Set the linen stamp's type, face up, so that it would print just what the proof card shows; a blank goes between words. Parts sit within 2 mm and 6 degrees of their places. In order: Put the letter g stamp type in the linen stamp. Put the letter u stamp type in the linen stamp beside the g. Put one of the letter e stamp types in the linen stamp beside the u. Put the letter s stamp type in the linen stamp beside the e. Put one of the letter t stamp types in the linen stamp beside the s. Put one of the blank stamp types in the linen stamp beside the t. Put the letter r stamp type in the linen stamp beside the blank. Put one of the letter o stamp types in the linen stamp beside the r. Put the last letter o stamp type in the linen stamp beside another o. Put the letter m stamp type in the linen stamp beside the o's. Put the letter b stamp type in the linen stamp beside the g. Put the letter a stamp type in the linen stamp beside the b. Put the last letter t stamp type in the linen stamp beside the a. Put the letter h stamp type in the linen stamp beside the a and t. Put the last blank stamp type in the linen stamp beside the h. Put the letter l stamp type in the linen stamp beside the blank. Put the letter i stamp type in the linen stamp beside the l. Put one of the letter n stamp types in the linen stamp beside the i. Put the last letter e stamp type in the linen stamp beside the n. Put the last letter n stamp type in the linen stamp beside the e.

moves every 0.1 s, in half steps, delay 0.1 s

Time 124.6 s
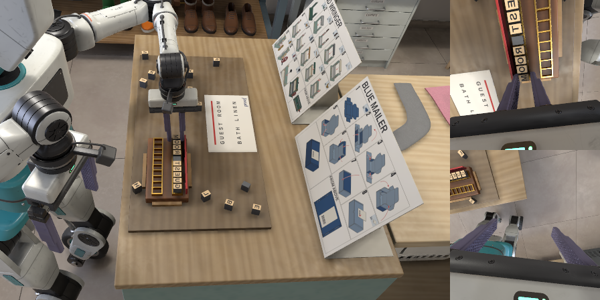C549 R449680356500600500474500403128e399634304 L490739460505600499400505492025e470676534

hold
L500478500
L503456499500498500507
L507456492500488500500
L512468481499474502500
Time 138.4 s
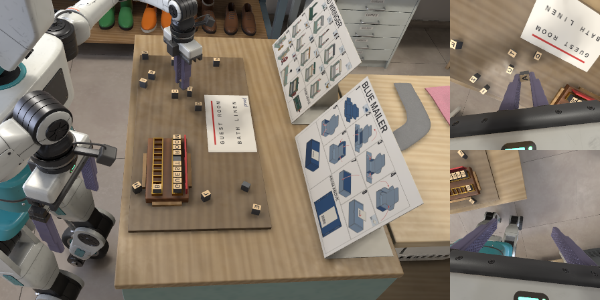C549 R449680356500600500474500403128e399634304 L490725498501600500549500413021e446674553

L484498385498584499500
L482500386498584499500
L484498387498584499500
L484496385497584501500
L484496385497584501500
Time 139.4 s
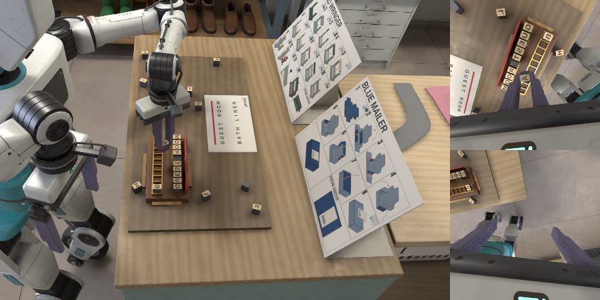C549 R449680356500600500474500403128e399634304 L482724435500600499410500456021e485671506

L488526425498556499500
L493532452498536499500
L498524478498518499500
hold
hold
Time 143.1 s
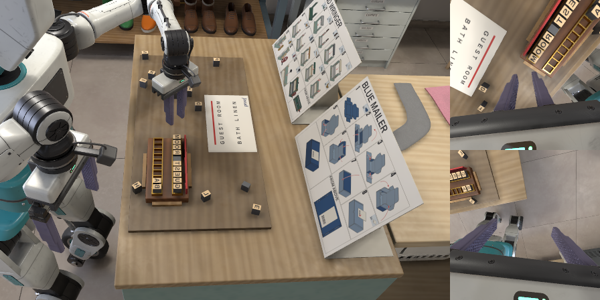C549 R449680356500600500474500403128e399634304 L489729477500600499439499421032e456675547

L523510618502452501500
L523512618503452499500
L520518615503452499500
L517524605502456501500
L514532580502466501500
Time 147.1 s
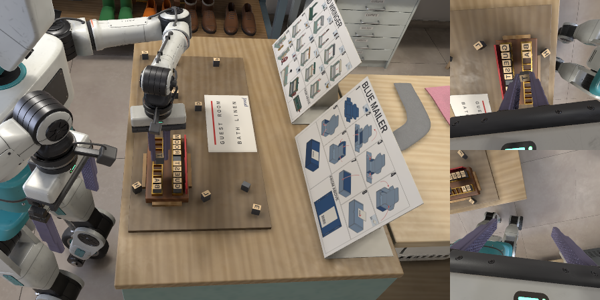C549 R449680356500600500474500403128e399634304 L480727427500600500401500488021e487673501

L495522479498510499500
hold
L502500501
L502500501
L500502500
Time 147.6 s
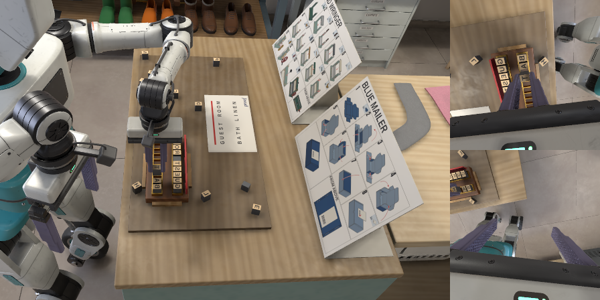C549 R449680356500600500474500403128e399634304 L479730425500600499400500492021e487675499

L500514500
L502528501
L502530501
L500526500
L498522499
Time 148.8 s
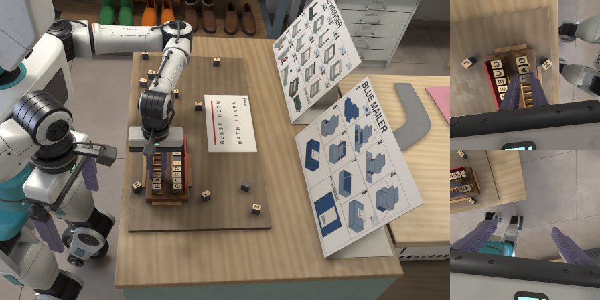C549 R449680356500600500474500403128e399634304 L480738425500600499400500492021e487679500

hold
hold
hold
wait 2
L500476500
L498454499500500500504
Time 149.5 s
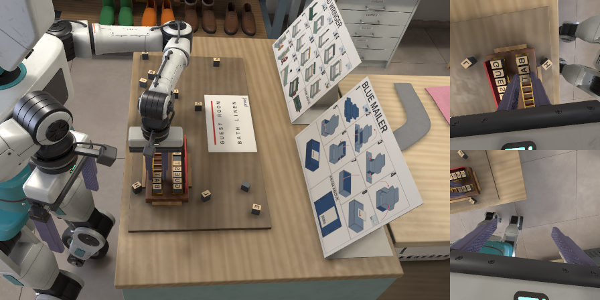C549 R449680356500600500474500403128e399634304 L480737425500600499400500492025e487679500

L493458497500492500500
L482474495500480500500
L469488490500462500500
L456500485499446502500e503492480
L449514482499440502500e504498474
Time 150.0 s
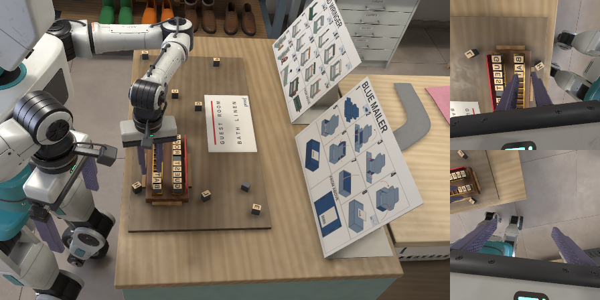C549 R449680356500600500474500403128e399633304 L473731423500600499406500466029e488675496

L450526485502440501500e504502472
L461536489502454501500
L477538493499472502500
L489526496499486502500
hold
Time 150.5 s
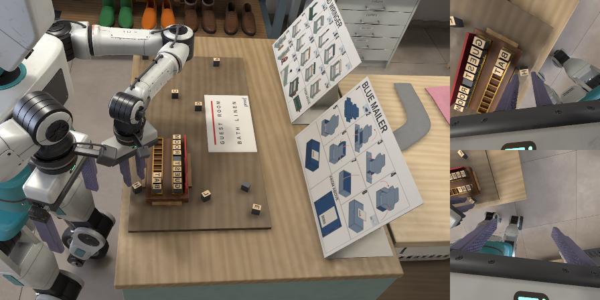C549 R449680356500600500474500403128e399634304 L464739420500600500424500435029e488677491

hold
hold
L499506502500502500500
L499512502500504500500
L499524502
L500530500500500500489
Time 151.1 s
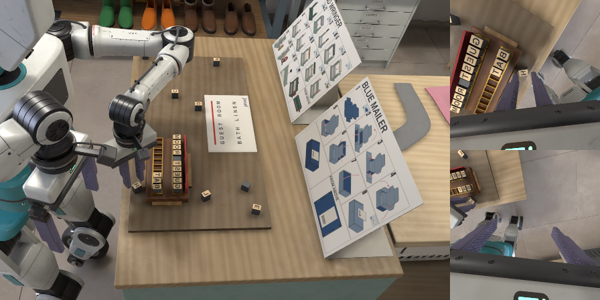C549 R449680356500600500474500403128e399634304 L464740420500600500423500436029e488679491

L500522500
L500510500
hold
hold
hold
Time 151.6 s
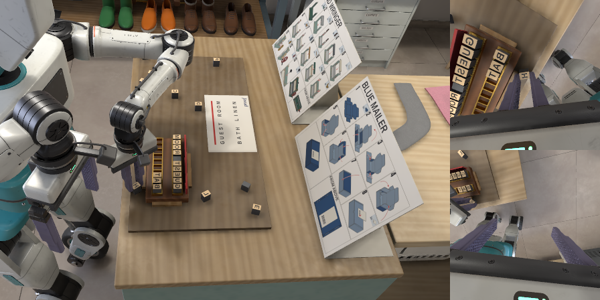C549 R449680356500600500474500403128e399634304 L464745420500600500423500436021e488681491

hold
L502500501500500500496
hold
L500500500
hold
L500486500
L500462500
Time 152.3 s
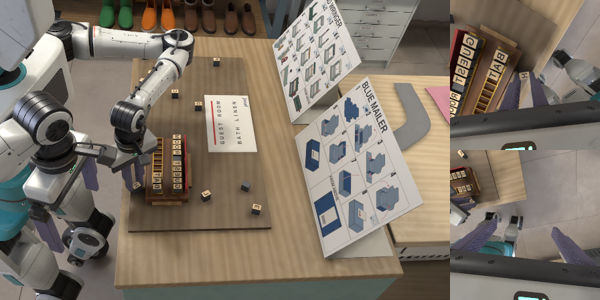C549 R449680356500600500474500403128e399634304 L464743420500600500423500436021e488680491

L500444500
L498434499
L503438503500506500500
L512450509500514500500
L523466518500528500500
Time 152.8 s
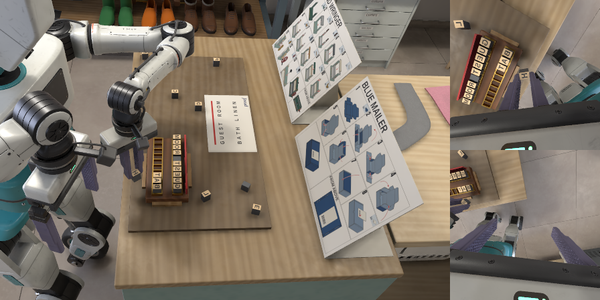C549 R449680356500600500474500403128e399634304 L465728421500600499420500440021e488672492

L539480528500546500500
L547494535500556500500
L550506538500558500500
L544516532501552498500
L530528522501536498500
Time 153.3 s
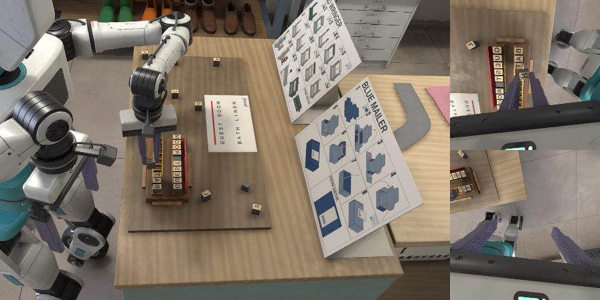C549 R449680356500600500474500403128e399634304 L477727430499600499401499483021e486675503

L517528511501520498500
hold
L500502500500502500500
hold
hold
L499514502
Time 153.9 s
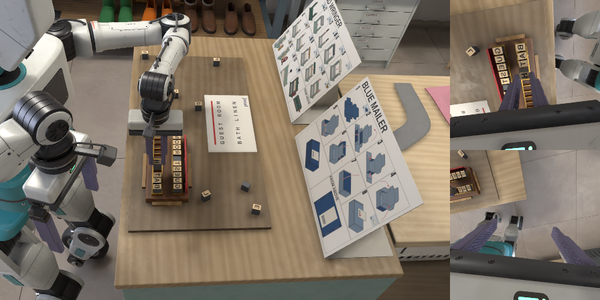C549 R449680356500600500474500403128e399634304 L479730431500600499400500492021e486677505

L499528502
L500532500
L500526500e499506504
L498522499
L500516500
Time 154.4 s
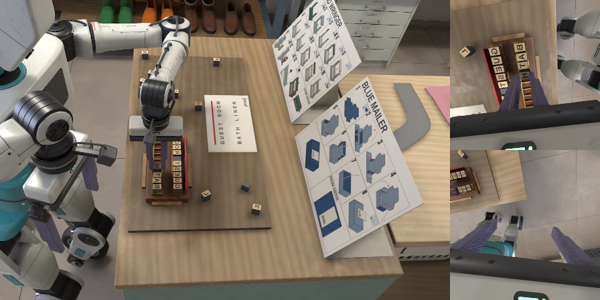C549 R449680356500600500474500403128e399634304 L479737431500600499400500492021e485680506

L500510500
hold
hold
L500500500500500500510
L500500500500500500504
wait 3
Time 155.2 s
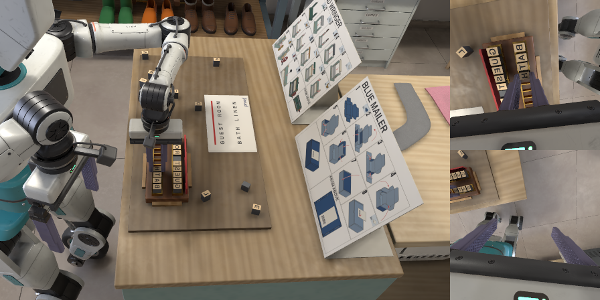C549 R449680356500600500474500403128e399634304 L479739431500600499400500492025e485680506

hold
hold
L500478500
L502456501500502500507
L514456497500504500500
L531468497500508500500
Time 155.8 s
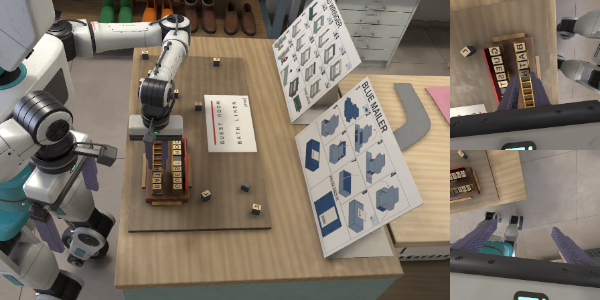C549 R449680356500600500474500403128e399634304 L479733431500600499400500493025e485677506

L560480493500516500500
L585488492500522500500
L598496491501526498500
L604502491501526498500
L607506490501526498500e506494468
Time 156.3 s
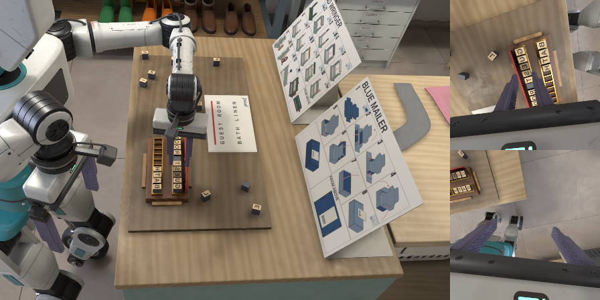C549 R449680356500600500474500403128e399634304 L499729429499600499401499512032e487676501

L605510489499528497500e507492464
L605514489499528497500
L604518491501526498500
L602522490499526497500
L596526490500524496500
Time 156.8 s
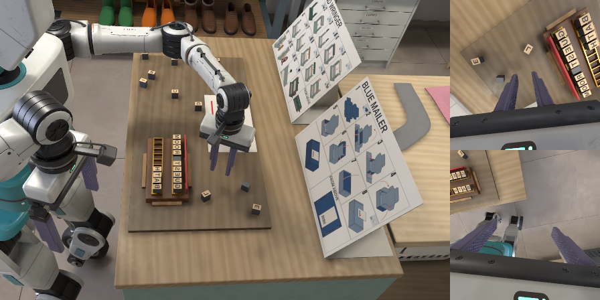C549 R449680356500600500474500403128e399633304 L528732427498600500407498536032e489676488

L573530494500518496500
L545532494500512496500
L522522498
L507510498501502498500
hold
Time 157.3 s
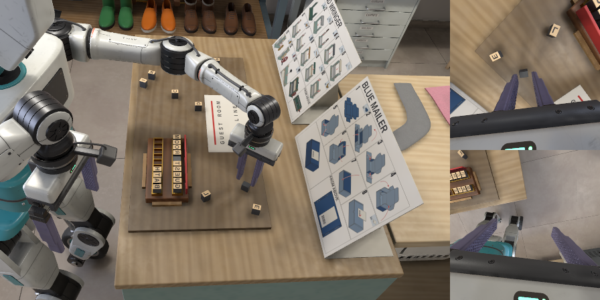C549 R449680356500600500474500403128e399633304 L541738426499600499412500547032e489677479

L500500500
L502504501
L503524499
L501542498500502500486
L501532498
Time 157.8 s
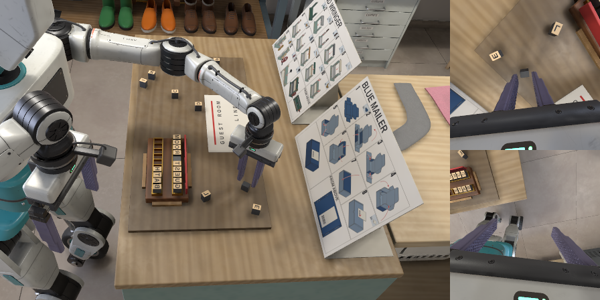C549 R449680356500600500474500403128e399633304 L542742426499600500412500548032e488680478

L500512500
hold
L500500500
hold
L500500500500500500496
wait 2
L500476500
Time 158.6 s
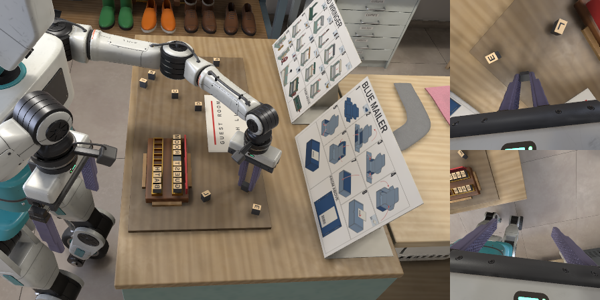C549 R449680356500600500474500403128e399633304 L542745426500600500413500548021e488680478

L500450500
Re500502500 L500434500e501460496
L498432499
L487442501500496500500
L466458504500490500500
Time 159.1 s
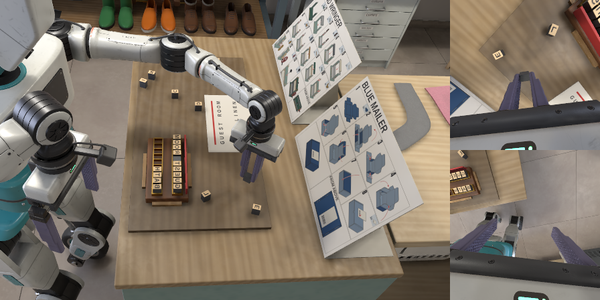C549 R449680356500600500474500403128e399634304 L541731425500600500412500548021e489672479

L438470510500484500500
L415478514499478502500
L402486516499474502500
L395492515500474504500e492500561
L394498515500472504500
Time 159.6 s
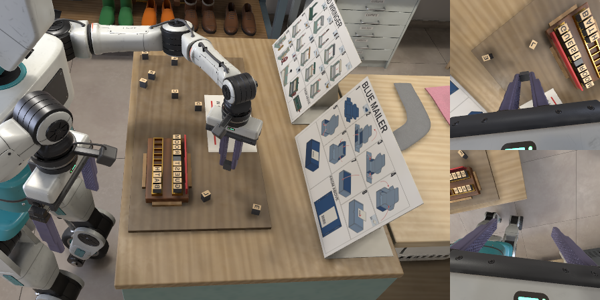C549 R449680356500600500474500403128e399634304 L521724428501600499405502531021e487672496

L394500515500472504500
L393502517499472504500
L393508517499472502500
L396514514501474503500
L405520513500476504500
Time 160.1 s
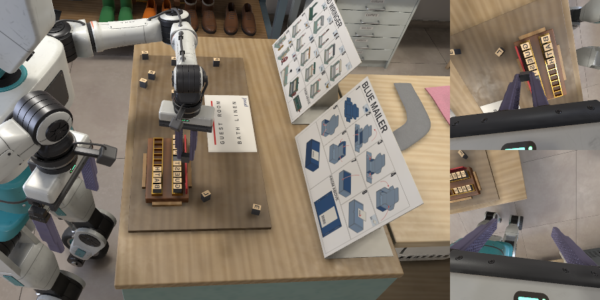C549 R449680356500600500474500403128e399635305 L492725433502600499400502505021e485674507

L428528509500480504500
L455532506499488502500
L478522502499494502500
L493508502
hold
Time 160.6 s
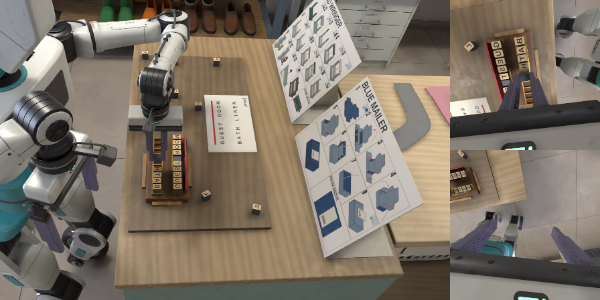C549 R449680356500600500474500403128e399635305 L479731435500600499400500492021e484677509

hold
L501516498
L501530498
L500532500
L500526500
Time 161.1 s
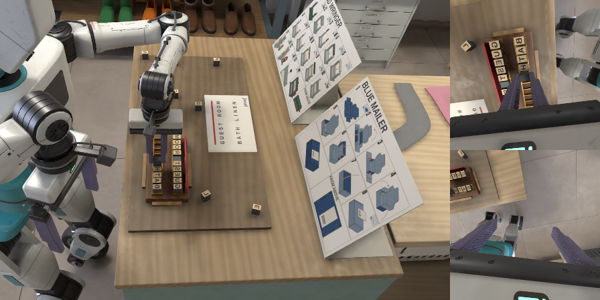C549 R449680356500600500474500403128e399635305 L479735434500600499400500492021e484680509

L500522500
L500516500
L500508500
hold
hold
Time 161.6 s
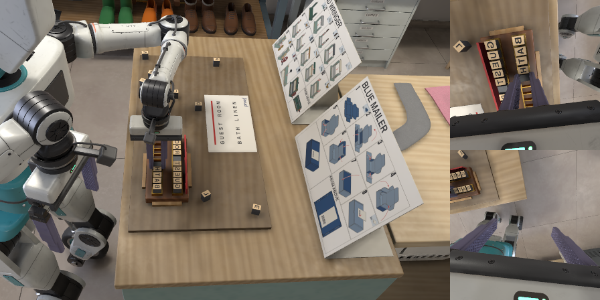C549 R449680356500600500474500403128e399635305 L479739434500600499400500492021e484682510

L500500500500500500510
L500500500500500500504
hold
hold
hold
hold
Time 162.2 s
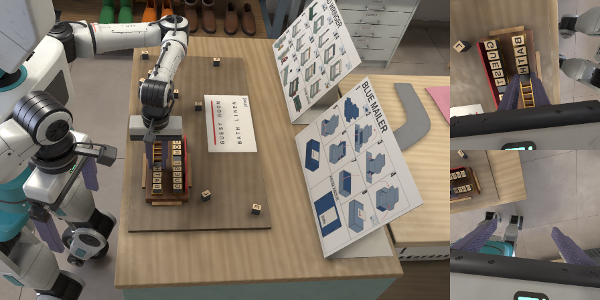C549 R449680356500600500474500403128e399635305 L479739434500600499400500492025e484682510

hold
L500478500
L503456499500500500507
L514454492500496500500
L527468485502488501500
L552480471500478500500
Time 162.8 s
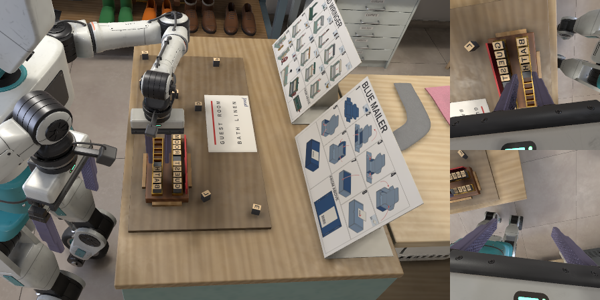C549 R449680356500600500474500403128e399635305 L482731433500600499401500488032e485677507

L573490460500470500500
L584500453500464500500
L586510449500462500500e511496442
L586518449501462498500e509498443
L582526454501466498500e506504445
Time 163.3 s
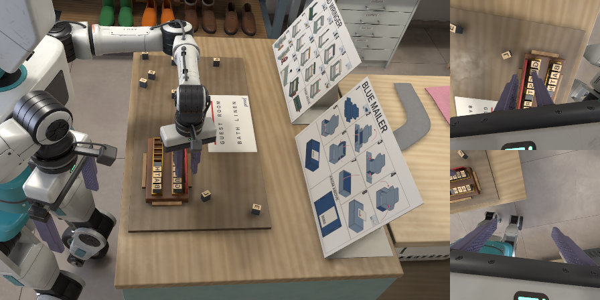C549 R449680356500600500474500403128e399634305 L503731420499600500410499457032e488676493

L562538466499474497500e505510459
L538542478499484497500
L519528490499492497500
hold
hold
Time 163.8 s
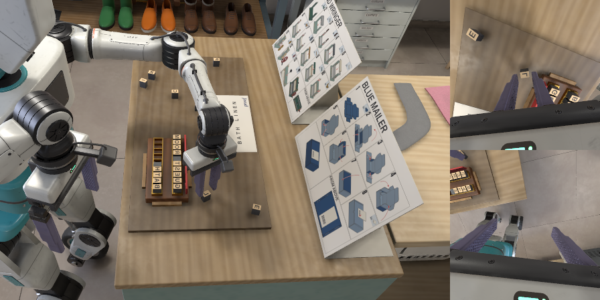C549 R449680356500600500474500403128e399635305 L513738415500600499417499445032e489679486

hold
L500522500
L499542502500500500486
L499532502
L500512500
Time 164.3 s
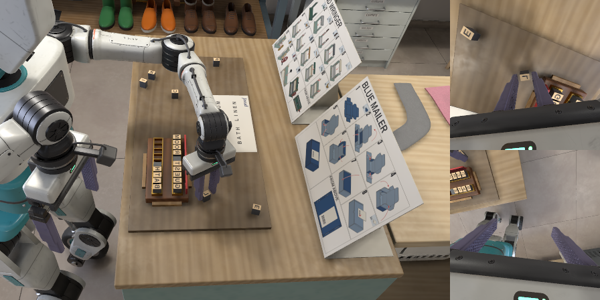C549 R449680356500600500474500403128e399635305 L513744416500600499417500445032e488682487

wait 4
L500500500500500500496
hold
hold
L500474500
L500450500
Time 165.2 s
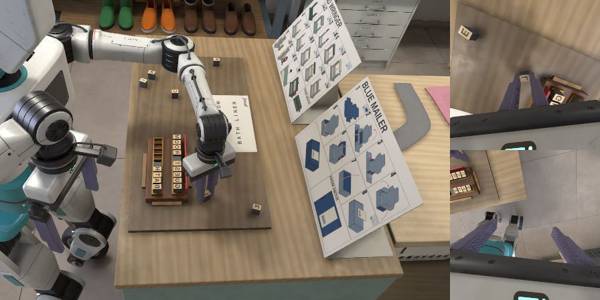C549 R449680356500600500474500403128e399635305 L513743415500600499417500445021e489681487

L500434500
L497434501500502500500
L486442508500506500500
L471456519500512500500
L449470538500522500500
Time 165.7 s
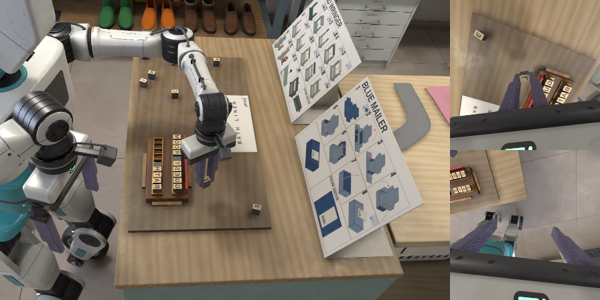C549 R449680356500600500474500403128e399635305 L510727417501600499414500449021e488674489

L427480551502530501500e493494564
L415490559502536501500e489496567
L412500562501538503500e485504572
L412510561501536503500e484510564
L418518556501534503500
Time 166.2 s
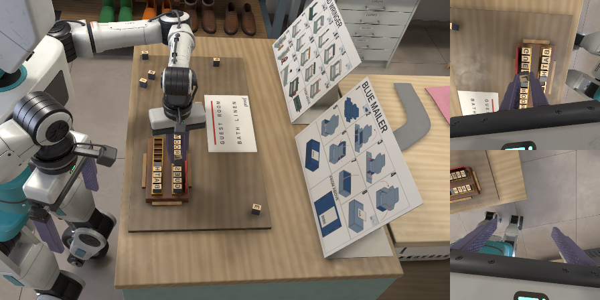C549 R449680356500600500474500403128e399635305 L488725433501600499402501479021e485674507

L439528543501526503500
L461534528501516503500
L480524512501508503500
hold
hold
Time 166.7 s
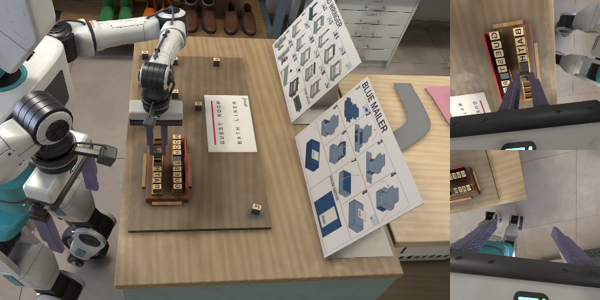C549 R449680356500600500474500403128e399635305 L478730439500600499400500493021e483678513

L500500500
L500502500
L499516502
L499528502
L500530500
L500526500
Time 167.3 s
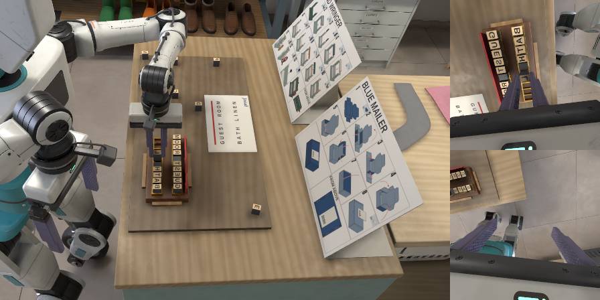C549 R449680356500600500474500403128e399634305 L478734439500600499400500493021e482680514

L500522500
L500516500
L500510500
hold
hold
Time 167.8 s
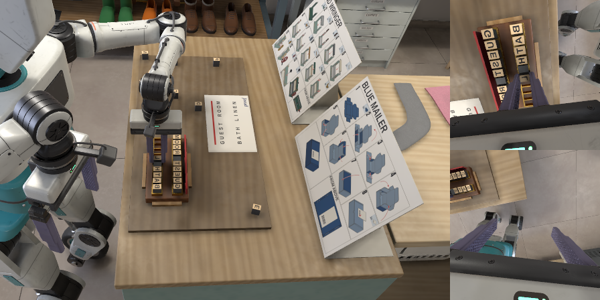C549 R449680356500600500474500403128e399634305 L478739439500600499400500493021e482682514

L500502500500500500510
L500502500500500500504
hold
hold
hold
L500498500
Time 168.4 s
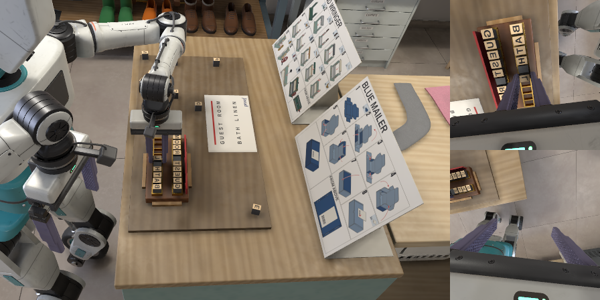C549 R449680356500600500474500403128e399635305 L478739439500600499400500493025e482682514

hold
hold
hold
L500478500
L501456503500500500507
L502456516500502500500
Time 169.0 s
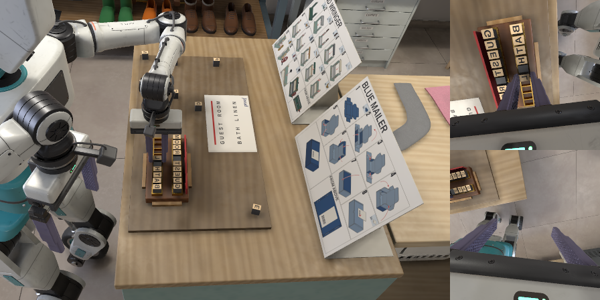C549 R449680356500600500474500403128e399634305 L478735440500600499400500493025e482680514

L506468534500504500500
L511480566500508500500
L512488592500512500500
L508494606500514500500
L503498610502514501500e422494596
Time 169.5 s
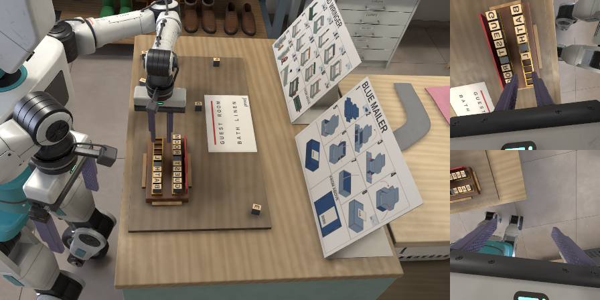C549 R449680356500600500474500403128e399635305 L480729456500600498400500500032e471678533

L496502610502514501500e412492590
L491504608502514501500
L483506605503514499500
L477506605503514499500
L473506603502514501500
